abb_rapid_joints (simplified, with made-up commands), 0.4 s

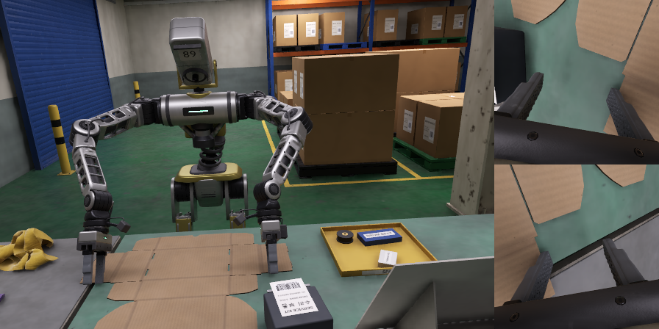R joints 86 29 -123 62 -107 32 -38, 657 -243 34, 56 1 -83, 83 2 56, 63. L joints 88 28 -124 64 -108 34 -33, 656 232 38, 55 1 -83, -83 -2 -55, 80. Torso joints 448. Base. Camera 1467 186 587, -95 -1 -30, 1 100 -5
T_ROB_R: MoveAbsJ [86.3,29.1,-122.5,62.3,-106.5,31.6,-38.3], v10, fine, tool0;
T_ROB_R: g_MoveTo 63.4;
T_ROB_L: MoveAbsJ [87.7,27.6,-123.8,63.5,-108.1,33.5,-32.7], v10, fine, tool0;
T_ROB_L: g_MoveTo 79.6;
Set_torso [447.6];
Set_base [0.0,0.0,0.0];

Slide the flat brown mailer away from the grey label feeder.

T_ROB_R: MoveAbsJ [89.9,36.4,-124.5,80.2,-115.8,37.1,-26.3], v200, fine, tool0;
T_ROB_R: g_MoveTo 64.2;
T_ROB_L: MoveAbsJ [89.6,36.7,-123.1,81.1,-117.2,39.3,-23.8], v200, fine, tool0;
T_ROB_L: g_MoveTo 80.0;
Set_base [-0.2,0.0,0.0];
